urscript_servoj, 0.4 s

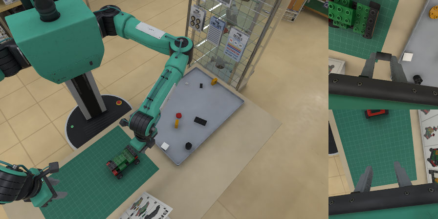R joints 110 47 -109 88 -64 78 118, 643 -262 215, -3 26 -97, 99 14 1, 46. L joints 92 24 -96 86 92 -85 -101, 642 80 119, 0 0 -100, -30 96 0, 31. Torso joints 569. Base. Camera 977 -63 963, -45 32 -84, 56 83 1
servoj([1.9180, 0.8178, -1.9094, 1.5375, -1.1120, 1.3610, 2.0635]) # right
rq_move(149) # right
servoj([1.6051, 0.4186, -1.6706, 1.4930, 1.6060, -1.4864, -1.7704]) # left
rq_move(183) # left
set_torso([0.569])
set_base([0.000, 0.000, 0.0000])

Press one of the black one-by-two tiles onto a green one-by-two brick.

servoj([1.9286, 0.8167, -1.9048, 1.5346, -1.1053, 1.3746, 2.0657]) # right
servoj([1.5991, 0.2008, -1.6664, 1.3560, 1.6151, -1.4856, -1.8207]) # left
rq_move(254) # left
set_torso([0.560])
set_base([0.000, 0.000, -0.0004])
